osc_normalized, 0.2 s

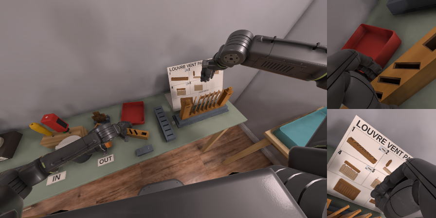R 510 -275 1111, -4 0 -100, 100 -9 -4, 0, tips 13 40 99, 20 45 106, 3 38 104, -10 42 102, -23 44 92. L 453 141 832, 0 -1 -100, -94 35 0, 47, tips 13 -10 104, 18 -69 106, 3 -70 105, -10 -70 102, -23 -72 92. Base. Head -10 52. Camera 127 -14 1432, 61 -11 -79, -18 -98 0

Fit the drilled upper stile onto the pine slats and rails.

[0.000, 0.000, 0.000, 0.000, 0.000, 0.000, 1.00, 0.000, 0.000, 0.000, 0.000, 0.000, 0.000, 0.000, 0.000, 0.000, 0.000, 0.000, 0.000, 0.000, 0.000, 0.000, 0.000, 0.000, 0.000, 0.000, 0.000, 0.000, -0.10, 0.000, -0.017, 0.000, 0.000, 0.016, 0.000, 0.000, 0.017, 0.000, 0.000, 0.018, 0.000, 0.001, 0.013, 0.000, 0.000, 0.000, 0.000, 0.000, 0.000]
